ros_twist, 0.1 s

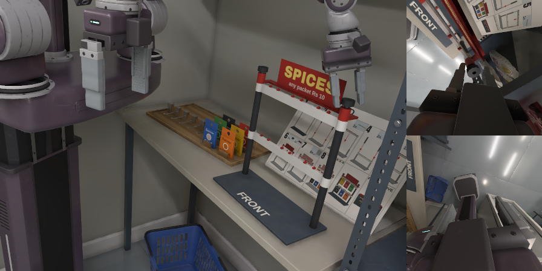R 299 -186 418, 0 1 -100, 0 -100 -1, 94. L 595 251 369, 30 4 -95, 90 31 30, 41. Base. Camera 652 -611 601, -39 82 -41, 88 47 10

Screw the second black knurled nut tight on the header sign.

right_twist: {linear: {x: 0.000, y: 0.000, z: 0.000}, angular: {x: 0.00, y: 0.00, z: 0.00}}
right_gripper: {position: 0.094}
left_twist: {linear: {x: 0.001, y: -0.004, z: -0.001}, angular: {x: -0.63, y: -0.06, z: 1.99}}
left_gripper: {position: 0.041}
cmd_vel: {linear: {x: 0.000, y: 0.000}, angular: {z: 0.00}}
